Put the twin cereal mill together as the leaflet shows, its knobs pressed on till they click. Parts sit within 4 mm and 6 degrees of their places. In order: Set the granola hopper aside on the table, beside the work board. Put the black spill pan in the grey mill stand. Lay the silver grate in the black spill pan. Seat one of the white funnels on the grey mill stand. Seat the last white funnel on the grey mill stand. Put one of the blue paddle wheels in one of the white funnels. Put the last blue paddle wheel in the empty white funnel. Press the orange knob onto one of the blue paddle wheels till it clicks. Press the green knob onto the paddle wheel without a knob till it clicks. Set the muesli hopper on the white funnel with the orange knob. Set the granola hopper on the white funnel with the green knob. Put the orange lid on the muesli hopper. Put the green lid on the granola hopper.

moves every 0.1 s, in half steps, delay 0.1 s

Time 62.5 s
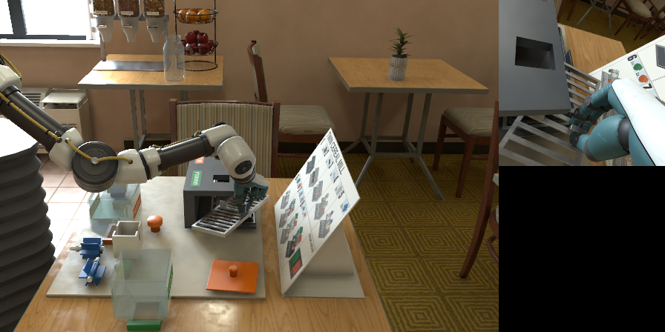C525 R499664545487599507551501586002t515537624i524554625m506555625r490543556l478541551e418618497

Re510530480
Re510528480
Re511528482
R496494501e511526482
Re511524482
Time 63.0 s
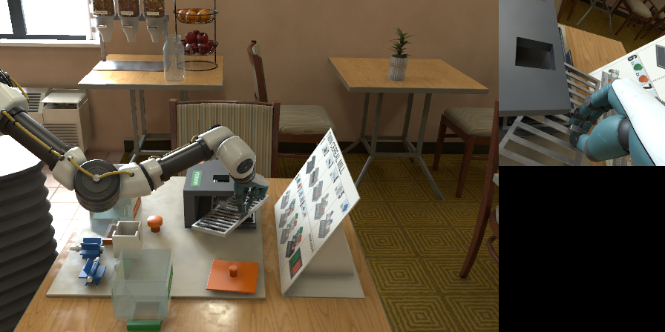C525 R499664545487599507551501586002t515537624i524554625m506555625r490543556l478541551e421626491

Re511522484
Re511520484
R497494499e510516486
Re511516488
Re509512489
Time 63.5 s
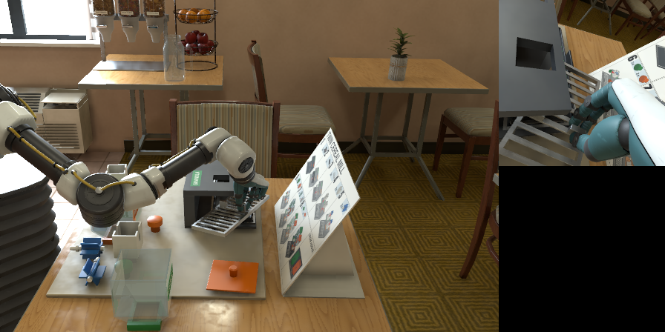C525 R499664545487599507551501586002t515537624i524554625m506555625r490543556l478541551e423630487

Re508512491
R497496499e506510494
Rt504525489i497487494m500491496e507510496
hold
R496498501e504506499
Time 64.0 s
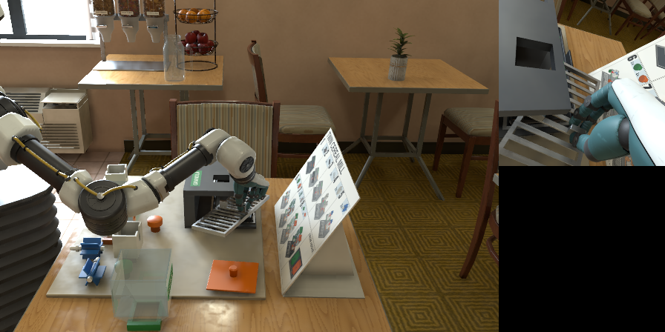C525 R499664545487599507551501586002t515538624i524554625m506555625r490543556l478541551e425633484

Re502506499
hold
hold
hold
hold
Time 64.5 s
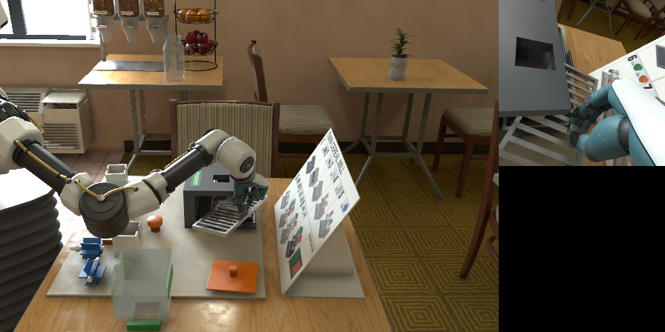C525 R499664545487599507551500586002t515538624i525554625m507556625r490543556l478541551e425633483

R498498501
R504496507500492500500
R512492517502480499500
R520490529503470501500
R524490536504464501500
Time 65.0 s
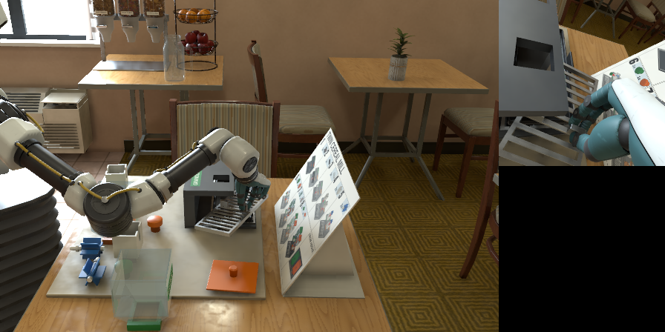C525 R501664547487599507543500590002t515538624i525554625m507556625r490543556l478541551e429637495

R524490542504460501500
R521490544503460501500
R507492567503464501500
R491494594503468501500
R473498610501480502500
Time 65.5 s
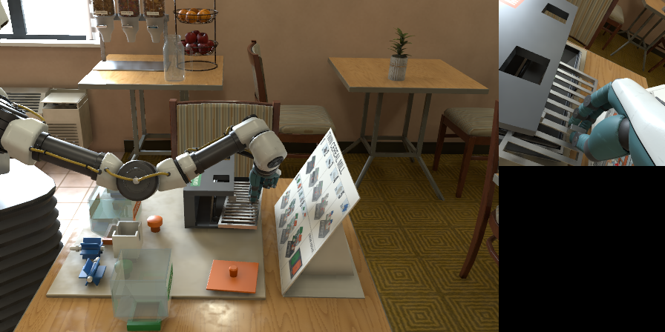C525 R507663561483598505511497599002t515538624i525554625m507556625r490543556l478541551e437628526

R462502609499492503500t505524490
R460508595498498501500
R465510579498500501500
R476522548
R489532523
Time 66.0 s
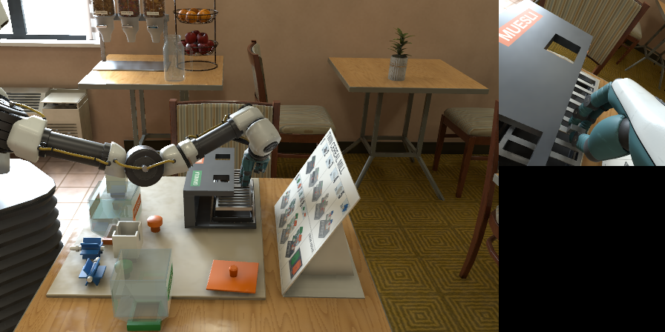C525 R499665585481598503504498600002t516538624i525555625m507556625r490543556l478541551e434633539

R497524503
R497506499
hold
hold
hold
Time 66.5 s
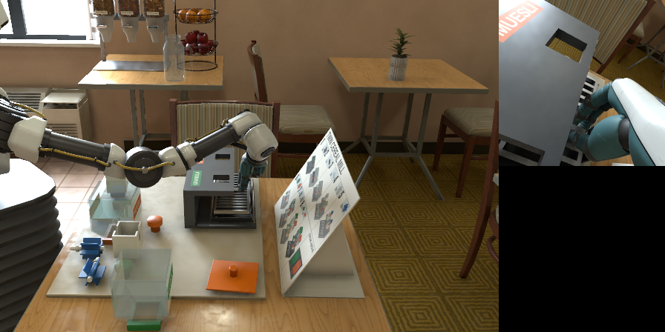C525 R499670586481598503505498600002t516538624i525555625m507556625r490543556l478541551e434633540

hold
R493496498
R492494496
hold
hold
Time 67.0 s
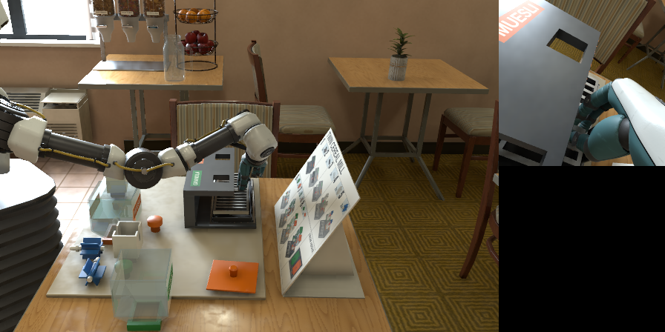C525 R499670586481598503505498600002t516538624i525555625m507556625r490543556l478541551e434634539

hold
R499500503503498501500
R499504503
R499510503503498501500
R496512501
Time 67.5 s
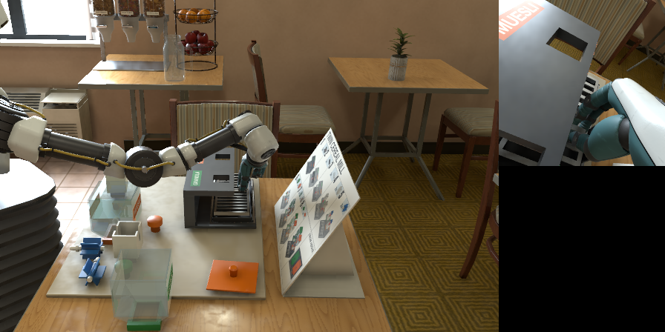C525 R499671586481598504504497600002t516538624i525555625m507556625r490543556l478541551e434633540

R496512499
R495512497
R495506497
hold
hold
